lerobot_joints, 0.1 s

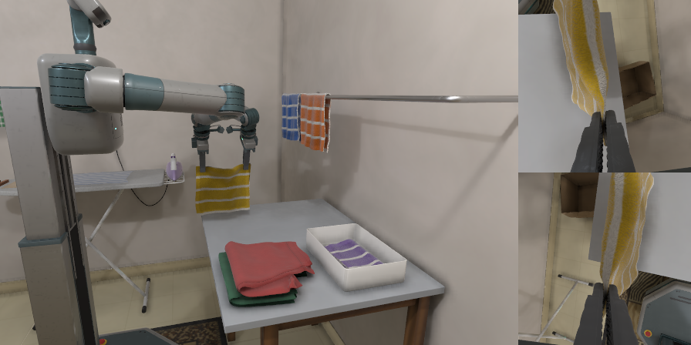R joints 86 -8 -103 98 76 -58 110, 425 274 1057, 0 37 -93, 1 -93 -37, 6. L joints 88 34 -104 95 76 -95 -116, 628 275 1056, 0 38 -93, -1 93 38, 6. Torso joints 890. Base. Camera 344 -1178 1392, 23 94 -24, 97 -24 0
{"right_j1.pos": 85.8, "right_j2.pos": -8.2, "right_j3.pos": -103.2, "right_j4.pos": 98.3, "right_j5.pos": 76.1, "right_j6.pos": -57.5, "right_j7.pos": 110.2, "right_grip.pos": 5, "left_j1.pos": 87.7, "left_j2.pos": 33.5, "left_j3.pos": -103.9, "left_j4.pos": 95.4, "left_j5.pos": 76.4, "left_j6.pos": -94.9, "left_j7.pos": -116.0, "left_grip.pos": 5, "t1.pos": 889.9, "forward.pos": 0.0, "left.pos": 0.0, "turn_left.pos": 0.0}

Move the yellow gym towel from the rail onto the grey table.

{"right_j1.pos": 85.2, "right_j2.pos": -7.4, "right_j3.pos": -103.6, "right_j4.pos": 99.1, "right_j5.pos": 75.0, "right_j6.pos": -57.0, "right_j7.pos": 111.1, "right_grip.pos": 4, "left_j1.pos": 87.2, "left_j2.pos": 32.9, "left_j3.pos": -104.0, "left_j4.pos": 95.0, "left_j5.pos": 76.1, "left_j6.pos": -94.7, "left_j7.pos": -115.7, "left_grip.pos": 4, "t1.pos": 889.8, "forward.pos": 0.0, "left.pos": -0.1, "turn_left.pos": 0.0}
